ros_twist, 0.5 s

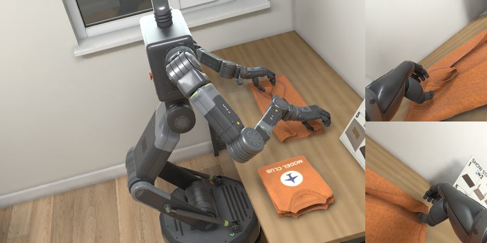R 507 -189 29, 39 0 -92, 92 0 39, 41, tips 15 18 124, 21 74 125, 4 74 125, -12 74 122, -28 77 109. L 413 154 39, 42 0 -91, -91 0 -42, 37, tips 15 -21 125, 21 -73 125, 4 -73 125, -13 -72 122, -28 -74 109. Base. Camera -73 -1500 1174, 3 81 -59, 97 -17 -19

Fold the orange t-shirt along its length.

right_twist: {linear: {x: -0.004, y: 0.001, z: 0.002}, angular: {x: 0.00, y: 0.43, z: 0.00}}
right_gripper: {position: 0.040}
right_thumb: {thumb_x: 0.000, thumb_y: 0.002, thumb_z: 0.000}
right_index: {index_x: 0.000, index_y: 0.000, index_z: 0.000}
right_middle: {middle_x: 0.000, middle_y: 0.000, middle_z: 0.000}
right_ring: {ring_x: 0.000, ring_y: 0.000, ring_z: 0.000}
right_little: {little_x: 0.000, little_y: 0.000, little_z: 0.000}
left_twist: {linear: {x: -0.010, y: 0.000, z: -0.001}, angular: {x: 0.00, y: 0.48, z: 0.00}}
left_gripper: {position: 0.037}
left_thumb: {thumb_x: 0.000, thumb_y: 0.000, thumb_z: 0.000}
left_index: {index_x: 0.000, index_y: 0.002, index_z: 0.000}
left_middle: {middle_x: 0.000, middle_y: 0.000, middle_z: 0.000}
left_ring: {ring_x: 0.000, ring_y: 0.000, ring_z: 0.000}
left_little: {little_x: 0.000, little_y: 0.000, little_z: 0.000}
cmd_vel: {linear: {x: 0.000, y: 0.000}, angular: {z: 0.000}}
